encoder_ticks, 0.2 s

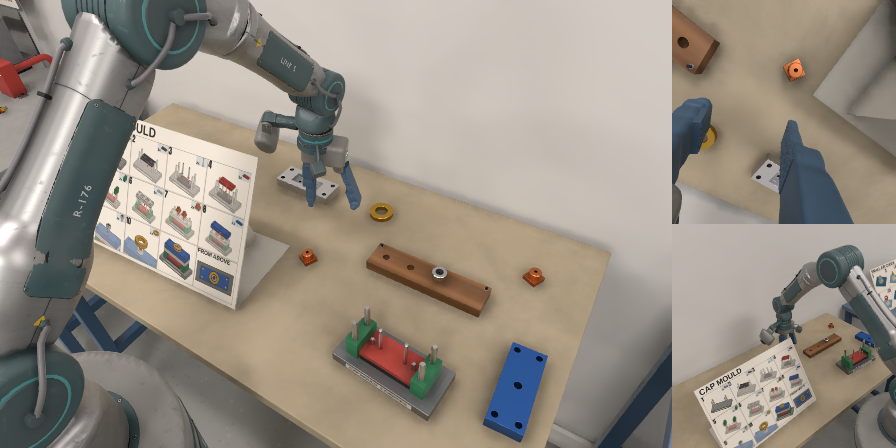R joints -17 43 91 7 48 -25, 593 201 109, -7 8 -99, -60 79 10, 75. Torso joints 246. Base. Camera 154 -426 758, 45 57 -69, 75 -66 -6
1850,2541,3080,2128,2599,1766,75,246,0,0,2048

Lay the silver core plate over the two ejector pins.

1832,2567,3036,2130,2622,1683,75,246,0,0,2048
